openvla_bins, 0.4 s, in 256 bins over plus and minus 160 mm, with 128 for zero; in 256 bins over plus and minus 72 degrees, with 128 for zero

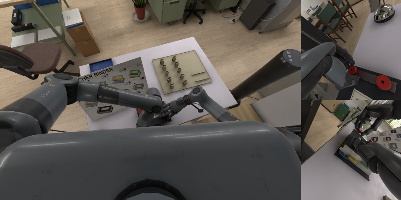R 138 81 803, -24 40 88, -92 20 -34, 28, tips 58 103 74, 33 143 96, 6 153 101, -22 145 97. L -45 139 715, 0 38 93, 41 -84 35, 29, tips 17 -24 123, 26 -70 124, 6 -70 125, -13 -40 66. Base. Head -4 68. Camera 1500, 0 -38 -93

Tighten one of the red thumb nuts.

128 128 128 128 128 128 35 128 128 128 128 127 128 128 128 127 128 128 128 126 128 128 128 93 45 76 128 128 128 128 128 128 128 128 128 128 128 128 128 128 128 128 128
